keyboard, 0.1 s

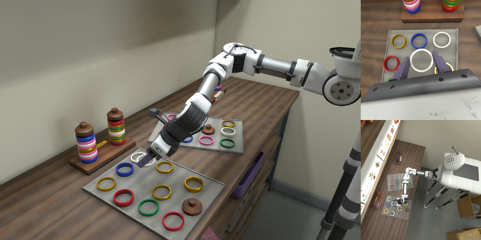R -96 503 684, -61 77 20, 32 0 95, 58. Base. Camera 588, 1 47 88, 100 -3 0

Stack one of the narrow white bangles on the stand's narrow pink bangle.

> d8 r9 w19 x3
